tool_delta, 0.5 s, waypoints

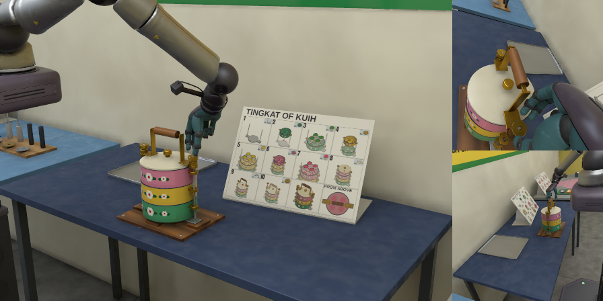R -91 429 1400, -17 98 -5, -27 0 96, 31, tips 15 24 125, 23 70 126, 6 70 126, -10 40 66, -21 39 60. Base. Camera 659, 0 30 95, 100 1 0

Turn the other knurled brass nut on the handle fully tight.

R496502520500500499499t500500500i500499500r500500500l500500500 B500500500
